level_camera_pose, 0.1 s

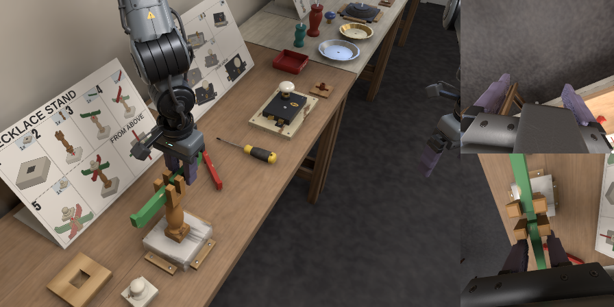R -104 613 559, 0 100 1, -86 0 52, 34. L 450 586 563, 0 100 0, -95 0 -33, 94. Base. Camera 1580, 0 70 71, 100 0 0
R474653390500600501414500552034 L612647391500600500405500467094 B500500500

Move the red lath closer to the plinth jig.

R474651390
